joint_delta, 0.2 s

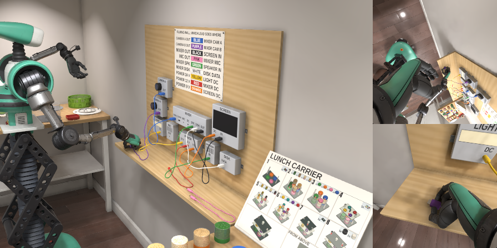R joints 17 24 -30 85 31 -41 41, 538 -103 -2, 7 51 -86, 99 -12 1, 8, tips 17 31 106, 18 63 108, 7 45 63, -11 44 56, -22 42 51. L joints -21 83 44 120 117 -75 134, 406 254 408, 35 -91 -21, -10 -25 96, 20, tips 15 -29 124, 21 -64 125, 4 -65 125, -12 -65 122, -28 -67 109. Torso joints 390. Base. Camera -285 -2025 737, 51 82 -28, 85 -53 1

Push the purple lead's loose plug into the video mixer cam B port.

R500500500497501500499502t500498500i500501500m500500499r500500499l499500500 L500502499499501501500501t500500500i500500500m500500500r500500500l500500500 B500500500
